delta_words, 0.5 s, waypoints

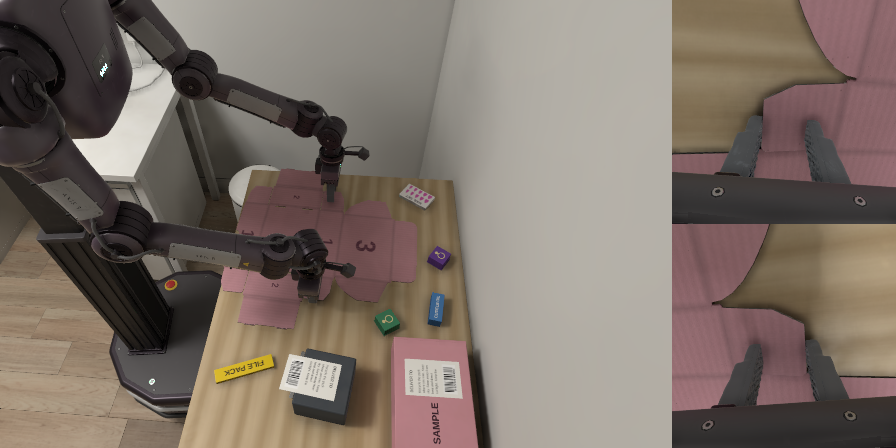R -53 992 581, 2 99 10, -13 10 -99, 36. L -11 992 908, -1 99 -10, -12 -10 -99, 36. Base. Camera 1014, 0 78 62, 100 0 0

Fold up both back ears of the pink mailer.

R right 2 up 44 away 28 tipaway 6 tipright 1 close 1 L left 5 up 44 near 27 tipnear 6 tipleft 1 close 1 B500499500
